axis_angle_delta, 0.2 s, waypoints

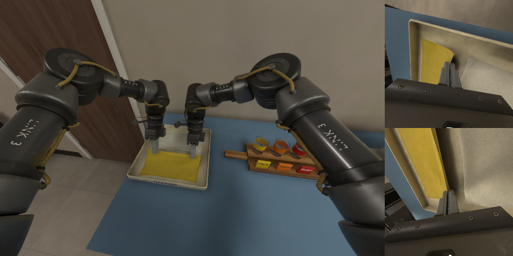R 477 -2 855, -45 7 -89, 88 -13 -45, 2. L 504 175 855, -45 7 -89, 88 -13 -46, 2. Base. Head 0 43. Camera 134 0 1346, 73 0 -68, 0 -100 0

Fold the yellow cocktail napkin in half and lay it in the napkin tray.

right position: 0.6 -0.1 -0.5; rotation: 0.00 1.00 0.00 1.0; gripper: 0.0
left position: 0.6 -0.1 -0.4; rotation: 0.00 1.00 0.00 0.5; gripper: 0.0
base: 0.0 0.0 -0.1
head: -0.2 0.0
